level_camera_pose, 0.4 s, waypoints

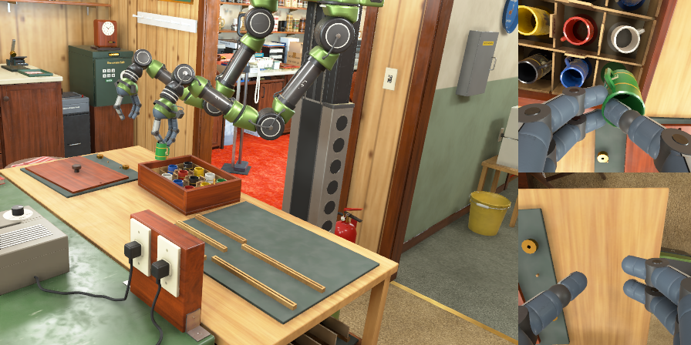R -499 508 1990, 0 100 0, 63 0 78, 30, tips 0 -24 146, 12 23 147, -12 23 147. L -285 504 1647, 1 100 0, -69 0 -73, 0, tips 0 6 144, 12 -6 145, -12 -5 146. Base. Camera 675, 3 34 94, 100 -9 0
R375627748500600500563500578030t500500500i500500500m500500500 L429626662501600500431500427000t500500500i500500500m500500500 B500500500

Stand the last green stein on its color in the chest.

R375627747500600500563500578030i500500501 L425632665500600500428500431000t500488494i500509496m500510496 B499500500
